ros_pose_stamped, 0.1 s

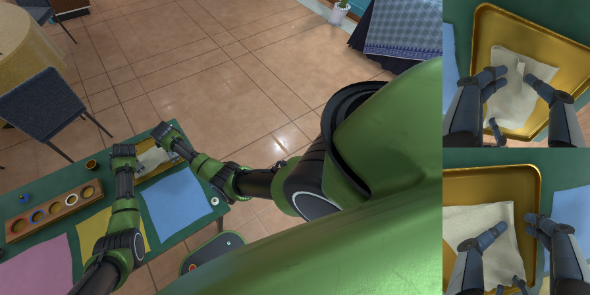R 601 -74 26, -21 0 -98, -98 2 21, 28, tips 0 -24 145, 12 22 147, -12 22 146. L 639 93 33, -1 -3 -100, 97 23 -2, 28, tips 0 23 146, 12 -22 147, -12 -22 147. Base. Head -32 60. Camera 91 -35 902, 42 -27 -87, -53 -85 0
right_pose: {position: {x: 0.6010, y: -0.0735, z: 0.0257}, orientation: {x: 0.698, y: -0.709, z: -0.073, w: 0.073}}
right_gripper: {position: 0.0283}
right_thumb: {thumb_x: 0.0000, thumb_y: -0.0236, thumb_z: 0.1450}
right_index: {index_x: 0.0115, index_y: 0.0217, index_z: 0.1468}
right_middle: {middle_x: -0.0115, middle_y: 0.0221, middle_z: 0.1464}
left_pose: {position: {x: 0.6394, y: 0.0932, z: 0.0334}, orientation: {x: 0.620, y: 0.784, z: -0.014, w: 0.004}}
left_gripper: {position: 0.0283}
left_thumb: {thumb_x: 0.0000, thumb_y: 0.0230, thumb_z: 0.1458}
left_index: {index_x: 0.0115, index_y: -0.0224, index_z: 0.1465}
left_middle: {middle_x: -0.0115, middle_y: -0.0223, middle_z: 0.1468}
base: {forward: 0.0000, left: 0.0000, turn_left: 0.000}
head: {pan: -0.559, tilt: 1.047}

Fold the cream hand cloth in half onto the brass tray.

right_pose: {position: {x: 0.6005, y: -0.0737, z: 0.0239}, orientation: {x: 0.697, y: -0.709, z: -0.074, w: 0.075}}
right_gripper: {position: 0.0309}
right_thumb: {thumb_x: 0.0000, thumb_y: -0.0262, thumb_z: 0.1460}
right_index: {index_x: 0.0115, index_y: 0.0221, index_z: 0.1469}
right_middle: {middle_x: -0.0115, middle_y: 0.0223, middle_z: 0.1467}
left_pose: {position: {x: 0.6335, y: 0.0917, z: 0.0255}, orientation: {x: 0.621, y: 0.784, z: -0.008, w: -0.005}}
left_gripper: {position: 0.0290}
left_thumb: {thumb_x: 0.0000, thumb_y: 0.0236, thumb_z: 0.1461}
left_index: {index_x: 0.0115, index_y: -0.0229, index_z: 0.1469}
left_middle: {middle_x: -0.0115, middle_y: -0.0228, middle_z: 0.1471}
base: {forward: 0.0000, left: -0.0001, turn_left: 0.000}
head: {pan: -0.557, tilt: 1.047}
